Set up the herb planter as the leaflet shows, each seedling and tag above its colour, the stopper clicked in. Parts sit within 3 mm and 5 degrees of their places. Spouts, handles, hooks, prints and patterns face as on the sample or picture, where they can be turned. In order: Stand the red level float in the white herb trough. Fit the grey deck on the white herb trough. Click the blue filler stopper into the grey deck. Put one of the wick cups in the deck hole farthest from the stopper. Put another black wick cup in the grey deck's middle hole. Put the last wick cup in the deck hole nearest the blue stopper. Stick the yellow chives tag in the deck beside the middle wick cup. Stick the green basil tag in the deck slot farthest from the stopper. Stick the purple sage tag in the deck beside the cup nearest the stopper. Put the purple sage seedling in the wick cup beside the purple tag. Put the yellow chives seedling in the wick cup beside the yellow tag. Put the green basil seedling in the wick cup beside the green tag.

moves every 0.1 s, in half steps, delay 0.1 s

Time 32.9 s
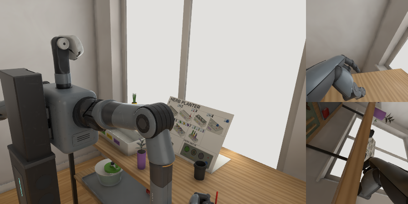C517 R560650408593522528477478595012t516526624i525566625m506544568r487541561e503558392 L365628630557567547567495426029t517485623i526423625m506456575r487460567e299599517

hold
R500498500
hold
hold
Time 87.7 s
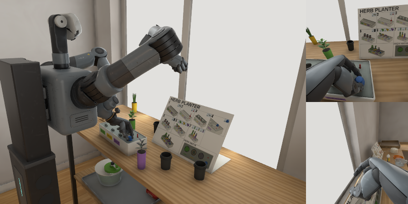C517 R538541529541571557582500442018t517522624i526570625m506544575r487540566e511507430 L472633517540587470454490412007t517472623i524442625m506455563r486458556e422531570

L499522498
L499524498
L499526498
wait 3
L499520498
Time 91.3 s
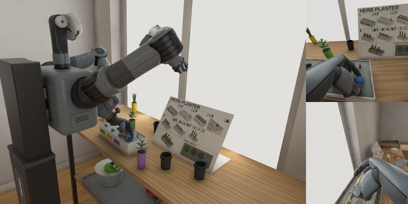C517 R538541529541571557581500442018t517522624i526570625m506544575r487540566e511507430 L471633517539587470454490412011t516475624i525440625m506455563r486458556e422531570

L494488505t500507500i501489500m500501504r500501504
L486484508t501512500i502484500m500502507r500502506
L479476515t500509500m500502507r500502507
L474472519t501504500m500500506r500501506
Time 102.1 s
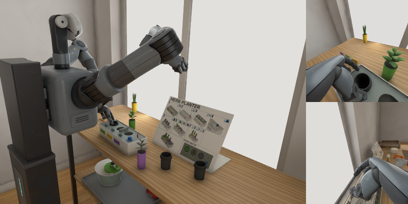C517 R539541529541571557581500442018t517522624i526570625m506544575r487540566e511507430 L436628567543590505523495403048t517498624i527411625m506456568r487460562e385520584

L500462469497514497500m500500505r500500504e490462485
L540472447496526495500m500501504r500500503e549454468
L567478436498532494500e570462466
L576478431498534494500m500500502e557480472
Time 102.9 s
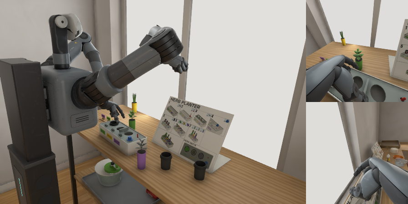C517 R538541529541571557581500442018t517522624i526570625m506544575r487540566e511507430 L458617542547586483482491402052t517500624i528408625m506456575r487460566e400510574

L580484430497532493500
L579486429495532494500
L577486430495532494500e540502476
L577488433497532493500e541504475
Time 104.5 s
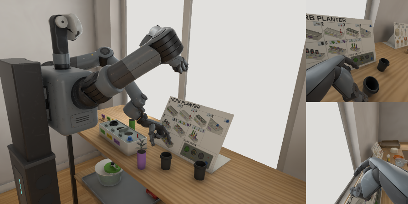C517 R539541529541571557581500442018t517522624i526570625m506544575r487540566e511507430 L514627491528577443415492447052t517500624i528408625m506456575r487460566e435530553

hold
hold
L504506492t500498500i500501500
L509516482t500496500i500504500
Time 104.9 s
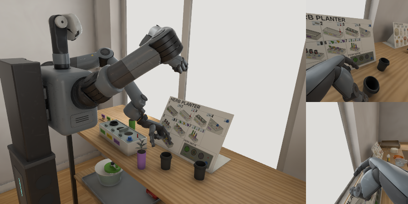C517 R538541529541571557582500442018t517522624i526570625m506544575r487540566e511507430 L514627491528577443415493447051t517500624i528408625m506456575r487460566e435531553

L513522474t500496500
L515524470t500496500i500504500
L515526467t500496500i500504500
L516526469499500498500t500496500i500504500
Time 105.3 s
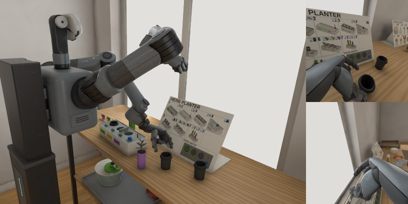C517 R538541529541571557581500442018t517522624i526570625m506544575r487540566e511507430 L517633484528577443415492447044t517495624i527413625m506456575r487460566e439537548

L514520473t500497500i500504500
L511516478t500497500i500504500
Li500504500
L500502497t500498500i500505500
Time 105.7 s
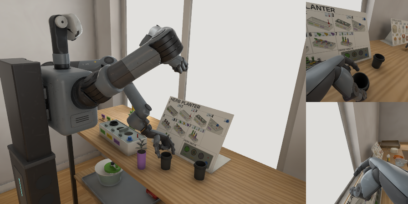C517 R539541529541571557581500442018t517522624i526570625m506544575r487540566e511507430 L520636480529577443415493447038t517491624i527418625m506456575r487460566e441541544

Lt500498500i500504500
L500500500t500497500i500505500
Li500505500
Lt499497500i499506500
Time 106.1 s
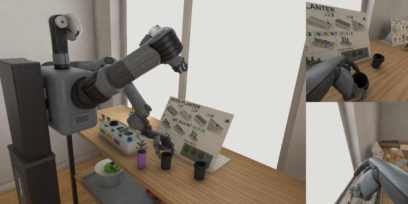C517 R538541529541571557582500442018t517522624i526570625m506544575r487540566e511507430 L520636480529577443415493447033t517489624i526424625m506456575r487460566e441541544

Lt499501500i499506500
Lt500498500i500504499
Lt501493499i500506498m500500498r500500498
Lt501487499i499509498m500500497r500500497
L500498500m500500497e502492493
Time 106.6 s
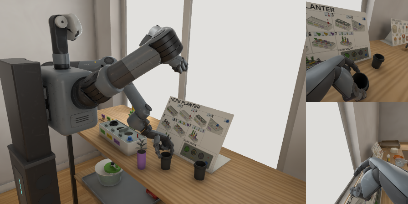C517 R538541529541571557582500442018t517522624i526570625m506544575r487540566e511507430 L520636480529577443415493447031t517489624i526426625m506456574r487460565e441541544

L500484503t501488499i499510498m500500497r500500497
L499466508500496500500i499511498m500500497r500500497
L495452529500490500500m500500497r500500497
L491442553500484500500
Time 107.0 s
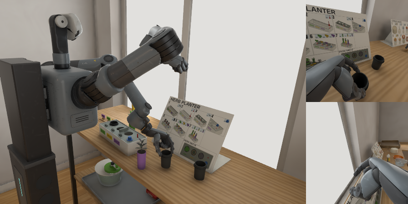C517 R539541529541571557581500442018t517522624i526570625m506544575r487540566e511507430 L520632481530577444417493445030t516487623i526426625m506456570r487460561e440535546

L492442576500478500500m500500497r500500497
L495446589500476500500
L494454595498474501500
L491458597498474501500i499511498m500500497r500499499e461456534
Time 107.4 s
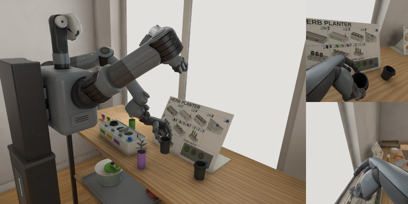C517 R538541529541571557582500442018t517522624i526570625m506544575r487540566e511507430 L519619498539577449426493433030t516487623i526426625m506456567r487460558e432526555

L484462595501472502500
L477462596501470502500
L467466593500470500500m500499499r500499499
L459468592500468500500
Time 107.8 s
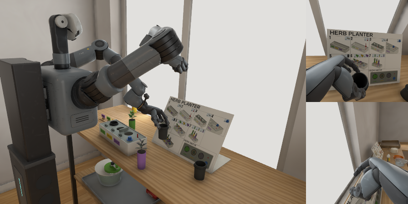C517 R539541529541571557582500442018t517522624i526570625m506544575r487540566e511507430 L515611519549577458443492418030t516487623i526426625m506456564r487459558e423518563

L444472586500468500500e447468530
L435476578500466500500e446468526
L423480567501466502500e446472523
L413486557501466502500e447476520
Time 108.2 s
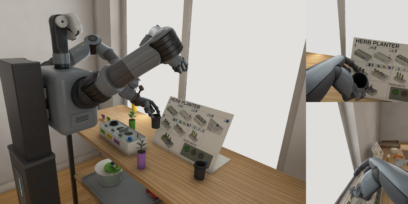C517 R538541529541571557582500442018t517522624i526570625m506544575r487540566e511507430 L503605538558576471464492407030t516487623i526426625m506455564r487458557e411511569

L405490548500468500500e449478516
L399498538500468500500
L396504527501468502500
L395510520501470502500
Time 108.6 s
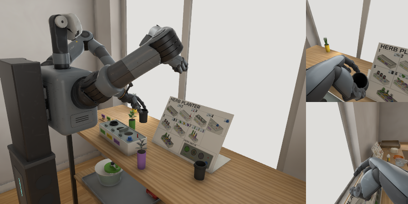C517 R538541529541571557582500442018t517522624i526570625m506544575r487540566e511507430 L482604548563576486487492401030t516487623i526426625m506455564r487458557e400508572

L396518514501472502500
L399526509500472500500e492508509
L411538508500474500500e510518510
L429544508501478502500t503489499r500499500
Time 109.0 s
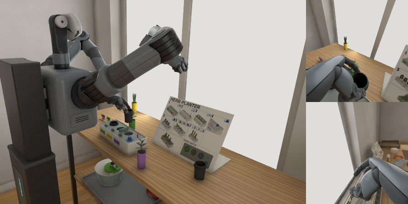C517 R538541529541571557582500442018t517522624i526570625m506544575r487540566e511507430 L460608551565576499508492401030t516487623i526427625m506455564r487458557e397509575

L458544505501486502500
L483538504
L496522501498498501500
hold
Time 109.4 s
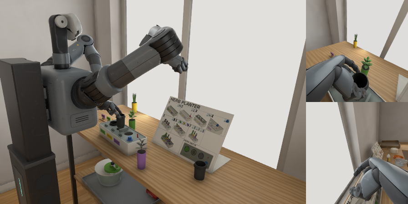C517 R539541529541571557581500442018t517522624i526570625m506544575r487540566e511507430 L452616553564576505516492402030t517487624i526426625m506455564r486457557e402515577

hold
L500510497503500503500
L502522496505500503500
L502530496
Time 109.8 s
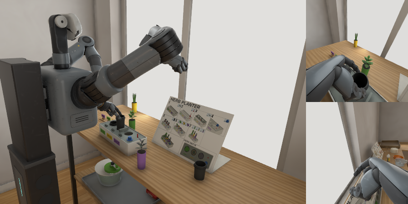C517 R538541529541571557581500442018t517522624i526570625m506544575r487540566e511507430 L452618552563577505517493402030t518487624i526426625m506455564r486457557e405518576

L502534499501500502500
L499538498
L499536498
L499534498
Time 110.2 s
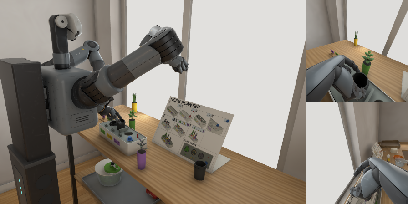C517 R538541529541571557581500442018t517522624i526570625m506544575r487540566e511507430 L453626552562578506517495402030t518487624i526426625m506455564r486457557e410524576

L500532500
L500526500
L500518500
L497514500
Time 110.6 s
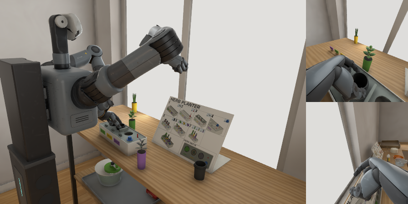C517 R539541529541571557581500442018t517522624i526570625m506544575r487540566e511507430 L453632552563578506517495402030t518487624i526426625m506455564r486457557e413530576

L498510501
L500506500
hold
Lt500489499
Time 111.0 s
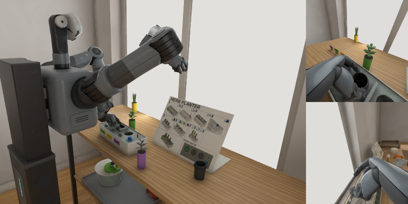C517 R538541529541571557582500442018t517522624i526570625m506544575r487540566e511507430 L453633552563578506517495402030t518487624i526426625m506455564r486457557e413531576

hold
R500502497t500497500i500503500 Lt499492500i499509499
R502510483498504501500t500491500i501509500 L500500500t500497500i500503500
R504522466498508504500t500486500i501513500 Lt500501500i500499500
R507544448497512505500t500483500i502516500 Lt500501500
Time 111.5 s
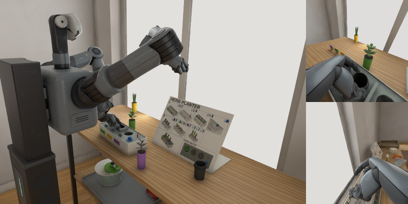C517 R539544526541572556580501440030t517515624i526578625m506544575r487540566e511508428 L452633552563578506517494402031t518488624i526425625m506455564r486457557e413531576

R509562434496514508500t500485500i501514500 L500498497t500502500i500499500
R509574428496514508500 L502496499t500503500i500498500
R509578428495514507500 L499492498t500506500i501493500m500500502r500501501
R510580430495514507500 L489488499t499506500i501491500m500501505r500501505
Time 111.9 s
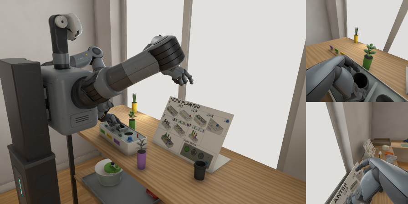C517 R541559511543576549573503432051t517500624i528592625m506544575r487540566e512514418 L452633552562578506517495402036t518491624i526422625m506455564r486458557e413530576

R509582431496514508500 L476484499t499506500m500502507r500501505
R507584433496514508500 L459474497i500497500m500501507r500501505
R507582433495514507500 L450464502500496500500t499499500m500500506r500501505
R507582433495514507500 L470458539503486497500t499497500r500501504e457454507
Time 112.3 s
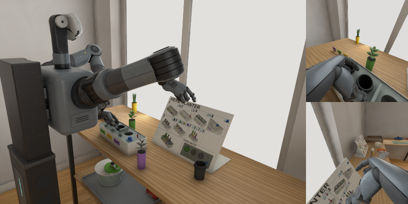C517 R543577496544579543566504425052t517500624i528592625m506544575r487540566e511521409 L445627552562578507518494402044t517496624i527415625m506457573r487459563e409525578

R507582433495514507500 L497460579505478496500t500497500
R508584434495514507500 L515458598506474498500t500498500r500500502
R510584433496514508500 L516454600506474498500r500500501
R509582431496514508500 L518452599506476498500
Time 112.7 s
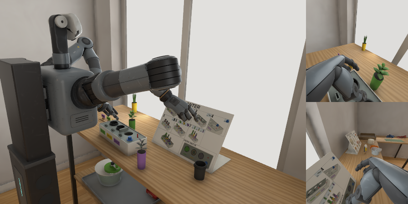C517 R545595481543583536558505418052t517500624i528592625m506544575r487540566e508527402 L446618571562576520534497406041t517493624i527415625m506456574r487460567e394515579

R508582430495514507500 L517450597505476496500
R509582431495514507500 L517450597505476496500
R510580430496514508500 L517452597506476498500
R510574430495514509500 L518456596506474498500
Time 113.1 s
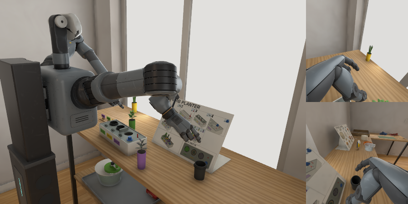C517 R547613466542586529549506413052t517500624i528592625m506544575r487540566e506530398 L449607592559574534550499414041t517493624i527415625m506456574r487460567e382510579

R509566431493514508500 L516460590507476497500e489492496
R507548445495512507500 L514472571505480496500e499496498
R504530461497510505500 L509484549503486497500e503500500
R502512478 L503492526502492499500
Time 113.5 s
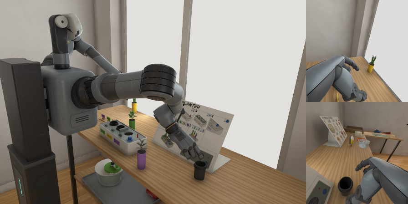C517 R548624453540589522540505409052t517500624i528592625m506544575r487540566e505531396 L452601608555571544563501422041t517493624i527415625m506456574r487460567e381509579

L499498508
hold
hold
R507510505t500502500i500497500
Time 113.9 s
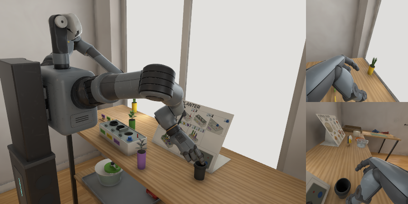C517 R548624452540589522540504408052t517500624i528592625m506544575r487540566e504531396 L452600609554571545564501423041t517493624i527415625m506456574r487460567e381509579

R512520508t500505500i499495500
R519528511
R521532514t500504500i500495500
R523534512501500502500t500504500i500495500
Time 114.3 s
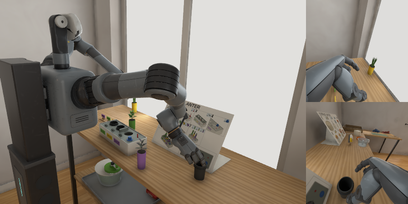C517 R552630455540589522540504408044t517504624i527587625m506544575r487540566e510531402 L452601609554571545564501423041t517493624i527415625m506456574r487460567e381509579

R523532512t500504500i500495500
R520526509t500504500i500495500e523500538
R515520509t500503500i500495500e518498532
R509510505t500503500i500495500e508500514
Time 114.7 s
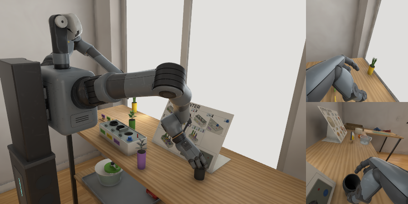C517 R556636457540589522540505408037t517509624i527580625m506544575r487540566e514531409 L452600609554571545564501423041t517493624i527415625m506456574r487460567e381509579

Rt500503500i500495500
Rt500503500i500500499
Rt500501500i500498500
Rt500505500i500494500m500500498r500500499
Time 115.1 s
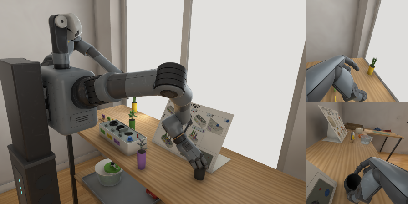C517 R556636457540589522540505408034t517510624i526578625m506544575r487540566e515532410 L452600609554571545564501423041t517493624i527415625m506456574r487460567e381509579

Rm500500497r500500497
Rt500506500i499492499m500500497
Rt500507500i499492499m500500497r500500497
Rm500500497r500500497
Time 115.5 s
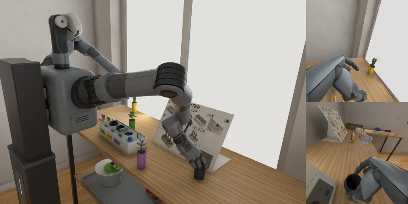C517 R556636457540589522540505408031t517512624i526575625m506544571r487540563e515532409 L452601609554571545564501423041t517493624i527415625m506456574r487460567e381509579

Rt500508499m500500497
Rt501509499i500492499m500500497r500501498
Rt501511499i499490498m500500497r500501498
Rt501512499i499488498m500500497r500501498
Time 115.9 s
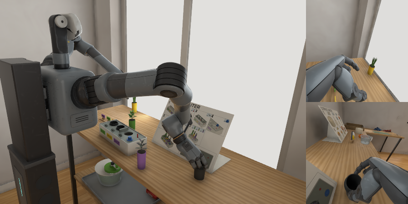C517 R556636457540589522540505408030t517513624i526575625m506544567r487541560e515532409 L452601609554571545564501423041t517493624i527415625m506456574r487460567e381509579

hold
Rm500501498r500501498
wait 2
R500484503
R498466510500498500500
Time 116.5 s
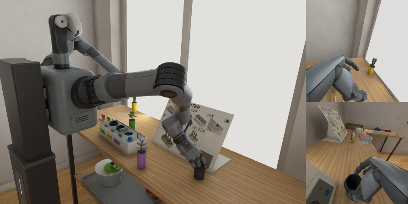C517 R556636457539589522540505408030t516513624i526574625m506545564r487542558e514532409 L452601609554571545564501423041t517493624i527415625m506456574r487460567e381509579

R491452530500490500500
R483446552500484500500
R481444575499480498500
R480448590499476498500
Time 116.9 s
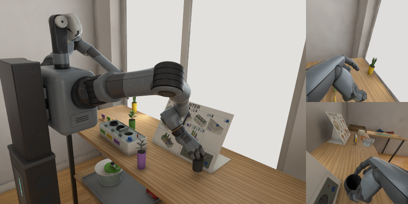C517 R554625465538589525547505412030t516513624i526574625m506545564r487542558e513530408 L452600609554571545564501423041t517493624i527415625m506456574r487460567e381509579

R478456597500476500500
R477460598500476500500
R471464595500474500500e518480557
R466466594501474502500
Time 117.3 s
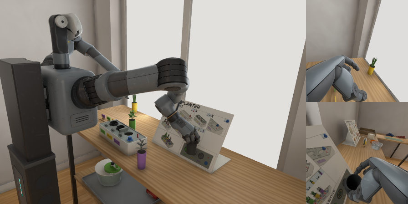C517 R549616486533589531562505422030t516513624i526574625m506545564r487542558e517526419 L452601609554571545564501423041t517493624i527415625m506456574r487460567e381509579

R457466594500472500500
R449470590500472500500t503512499m500500499r500501499
R441474586500470500500
R434476581501470502500
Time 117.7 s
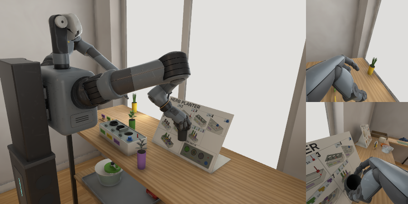C517 R539609506525589537577505436030t516513624i526574625m506545564r486543557e520523431 L452601609554571545564501423041t517493624i527415625m506456574r487460567e381509579

R427478572501470502500e500482557
R418482564500470500500
R410486554500470500500
R404490547501470502500
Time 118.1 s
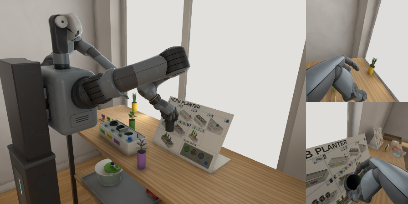C517 R522605522516589542589505455030t517513624i526574625m506545564r486543557e520520443 L452601609554571545564501423041t517493624i527415625m506456574r487460567e381509579

R401494536501472502500
R397500529500472500500
R397504522500472500500
R396510517500472500500e484496569
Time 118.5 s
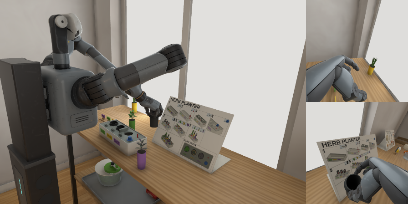C517 R500604529507590544597505474030t517513624i526574625m506545564r486543557e518519456 L452601609554571545564501423041t517493624i527415625m506456574r487460567e381509579

R395518510500474500500e481498575
R398526508501474502500e476506578
R411536508501476502500
R428542509500480500500
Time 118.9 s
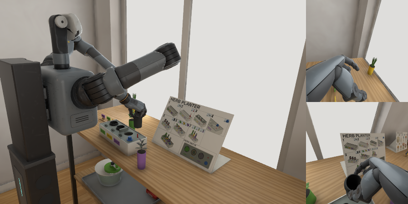C517 R478609532498589545600505494030t517513624i526574625m506545563r486543557e513520473 L452601609554571545564501423041t517493624i527415625m506456574r487460567e381509579

R457540507498486501500
R481534505
R496520501501498502500
hold
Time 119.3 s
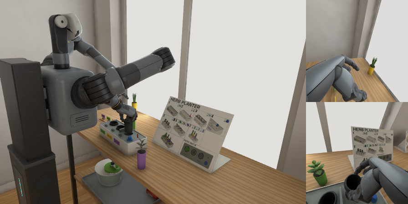C517 R469617533494590544600505502030t517513624i526574625m506545563r486543557e511525481 L452601609554571545564501423041t517493624i527415625m506456574r487460567e381509579

hold
hold
R500510497499500498500
R500522497497500497500
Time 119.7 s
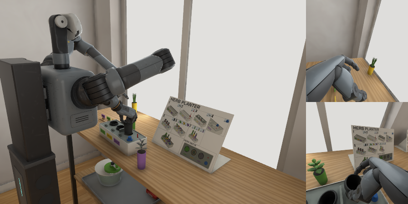C517 R469617533494589545600505502030t517513624i526574625m506545563r486543557e511525481 L452600609554571545564501423041t517493624i527415625m506456574r487460567e381509579

R500530497497500497500
R500534500
R500536500
R499536498
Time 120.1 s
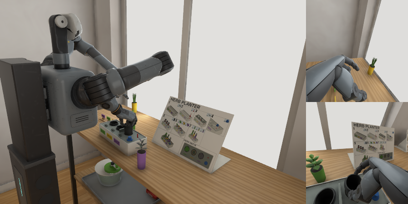C517 R470624533496590543600504502030t517513624i526574625m506545563r486543557e510530485 L452601609554571545564501423041t517493624i527415625m506456574r487460567e381509579

R499532498
R500530500
R500524500
R500516500
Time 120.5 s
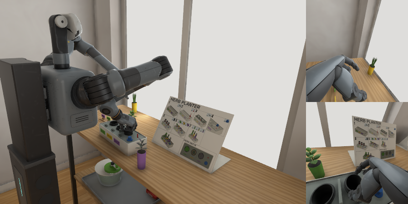C517 R469631533496590543600504502030t517513624i526574625m506545563r486543557e509535488 L452601609554571545564501423041t517493624i527415625m506456574r487460567e381509579

R500512500
R499510498
hold
R500502500
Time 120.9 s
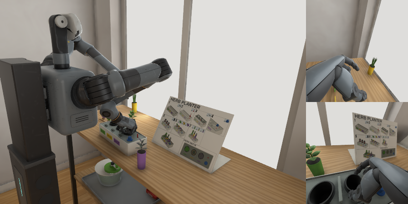C517 R469633533496590543600504502030t517513624i526574625m506545563r486543557e509536488 L452600609554571545564501423041t517493624i527415625m506456574r487460567e381509579

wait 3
R500500500t500506500i499494499
Rt499500500i500499500
Rt500499500i500501500
R500498500t500498500i500502500
R500496500t500498500i500502500
